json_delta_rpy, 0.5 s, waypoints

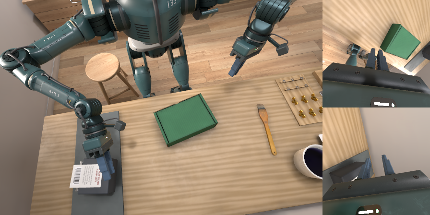R 612 -280 165, 90 3 -44, 44 1 90, 32. L 384 221 175, 21 -28 -94, 36 -87 34, 8. Base. Camera 670 -79 680, -40 2 -91, 24 97 -9

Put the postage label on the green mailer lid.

{"right": {"position": {"x": 5.8, "y": -7.0, "z": 0.6}, "rotation": {"roll": 0.1, "pitch": -1.0, "yaw": 0.1}}, "left": {"position": {"x": 0.0, "y": 0.0, "z": -0.2}, "grip": 0.08}}
